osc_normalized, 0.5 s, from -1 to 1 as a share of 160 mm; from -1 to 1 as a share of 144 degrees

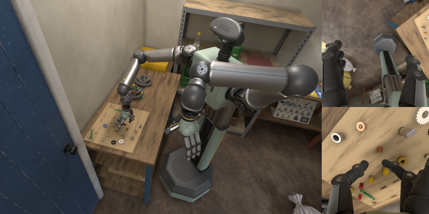R 509 -299 75, 2 0 -100, 98 18 2, 27, tips 0 -24 145, 23 102 129, 0 21 146, -23 98 133. L 494 266 546, 0 0 -100, 0 -100 0, 126, tips 0 76 145, 23 -74 147, 0 -74 147, -23 -74 147. Base. Camera 820 558 1135, -41 -59 -70, -86 51 8

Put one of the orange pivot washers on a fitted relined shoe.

[0.059, 0.094, -0.084, 0.002, 0.003, -0.013, 0.56, 0.000, 0.000, 0.000, 0.000, 0.000, 0.000, 0.000, 0.000, 0.000, 0.000, 0.000, 0.000, -0.003, -0.001, 0.002, 0.000, 0.000, 0.000, -1.00, 0.000, 0.000, 0.000, 0.000, 0.000, 0.000, 0.000, 0.000, 0.000, 0.000, 0.000, 0.000, 0.000, 0.000, 0.000]
